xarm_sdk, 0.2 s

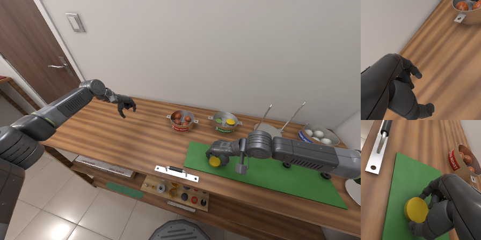R 372 -201 24, 0 0 -100, 67 74 0, 30, tips 15 16 124, 15 77 125, 6 44 72, -10 40 64, -21 39 58. L 671 226 98, 0 0 -100, -76 65 0, 35, tips 15 -12 124, 15 -81 125, 6 -43 74, -10 -40 66, -21 -39 60. Base. Head -6 39. Camera 110 -9 540, 73 -8 -68, -10 -99 1
right.set_servo_cartesian([372.0, -200.7, 23.8, -179.7, 0.1, 137.7])
right.set_gripper_position(262)
right.move_thumb(15.1, 15.7, 123.9)
right.move_index(15.4, 77.0, 125.2)
right.move_middle(6.5, 43.6, 71.9)
right.move_ring(-9.5, 40.3, 63.8)
right.move_little(-21.0, 39.2, 58.1)
left.set_servo_cartesian([670.7, 226.3, 97.8, 179.9, -0.1, -130.8])
left.set_gripper_position(314)
left.move_thumb(14.7, -12.0, 124.3)
left.move_index(14.8, -81.4, 125.4)
left.move_middle(6.4, -43.5, 74.2)
left.move_ring(-9.6, -39.9, 65.9)
left.move_little(-20.9, -39.1, 59.7)
base.move(0.0, 0.0, 0.0)
head.move(-5.8, 39.1)

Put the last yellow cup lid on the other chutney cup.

right.set_servo_cartesian([372.0, -200.8, 26.3, -179.7, 0.1, 137.7])
right.set_gripper_position(132)
right.move_thumb(15.4, 22.5, 123.2)
right.move_index(15.6, 70.9, 124.6)
right.move_middle(6.5, 43.6, 68.9)
right.move_ring(-9.5, 40.3, 60.9)
right.move_little(-20.7, 39.2, 55.6)
left.set_servo_cartesian([670.6, 226.3, 97.9, 180.0, -0.1, -130.8])
left.set_gripper_position(315)
left.move_thumb(14.7, -12.1, 124.3)
left.move_index(14.8, -81.6, 125.4)
left.move_middle(6.4, -43.5, 73.7)
left.move_ring(-9.7, -39.9, 65.9)
left.move_little(-20.7, -39.1, 59.8)
base.move(-0.1, -0.2, 0.0)
head.move(-5.9, 39.1)
